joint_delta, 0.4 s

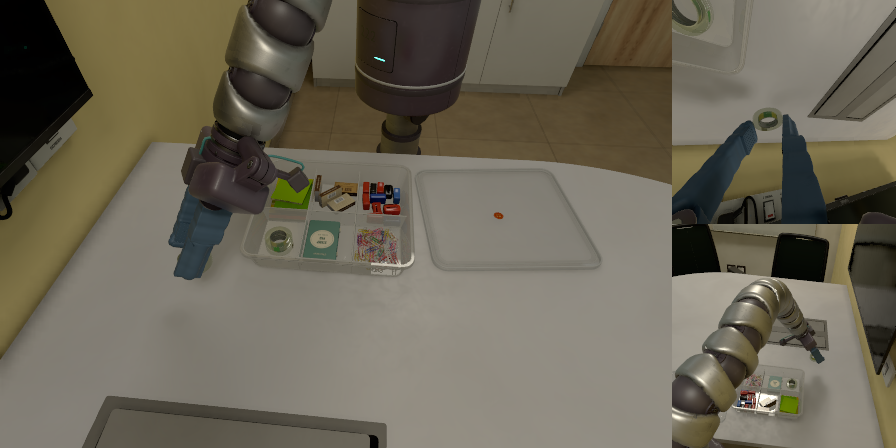R joints -17 25 -10 14 -38 9 85, 761 289 109, 55 -4 -83, 26 96 12, 47. Torso joints 265. Camera 808 677 550, -43 -53 -73, -77 64 -1

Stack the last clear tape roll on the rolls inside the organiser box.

R490475434536517517772493
